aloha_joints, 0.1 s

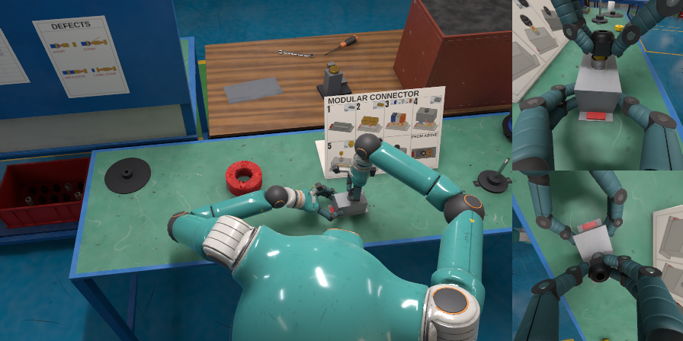R joints 85 23 -65 83 77 -93 55, 459 38 101, 3 3 -100, 94 34 3, 22, tips 0 -19 145, 12 16 145, -12 22 146. L joints 21 48 -34 119 -127 34 -97, 434 78 42, 52 -72 -46, -81 -58 0, 50, tips 0 33 145, 12 -33 146, -12 -33 146. Torso joints 482. Base. Camera -396 -25 1221, 57 27 -78, 41 -91 -2
[0.358, 0.836, -0.601, 2.082, -2.225, 0.587, -1.698, 0.39, 0.000, 0.033, 0.145, 0.012, -0.033, 0.146, -0.012, -0.033, 0.146, 1.485, 0.399, -1.129, 1.448, 1.345, -1.630, 0.957, 0.17, 0.000, -0.019, 0.145, 0.012, 0.016, 0.145, -0.012, 0.022, 0.146, 0.482, 0.000, 0.000, 0.000]

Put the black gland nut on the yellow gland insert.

[0.357, 0.837, -0.601, 2.081, -2.223, 0.587, -1.698, 0.28, 0.000, 0.003, 0.134, 0.012, -0.008, 0.139, -0.012, -0.008, 0.139, 1.471, 0.393, -1.110, 1.449, 1.329, -1.643, 1.425, 0.05, 0.000, -0.009, 0.141, 0.012, 0.015, 0.145, -0.012, 0.007, 0.141, 0.483, 0.000, 0.000, 0.000]
